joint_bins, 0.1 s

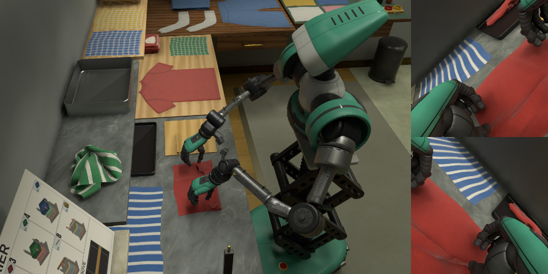R joints 37 32 -53 107 21 -72 42, 501 -60 56, -1 -1 -100, 97 25 -2, 26, tips 15 26 125, 21 67 126, 4 67 125, -13 68 122, -28 70 109. L joints 40 48 -59 114 26 -67 54, 482 134 51, -3 -1 -100, -99 13 3, 26, tips 15 -27 124, 21 -67 125, 4 -67 125, -12 -68 122, -28 -70 109. Torso joints 288. Base. Camera 538 1084 1210, -6 -75 -66, -100 8 0

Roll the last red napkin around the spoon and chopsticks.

130 125 129 121 128 132 126 77 128 128 128 128 128 128 128 128 128 128 128 128 128 128 128 130 124 129 120 129 132 124 77 128 129 128 128 127 128 128 127 128 128 127 128 128 127 128 128 128 128 128
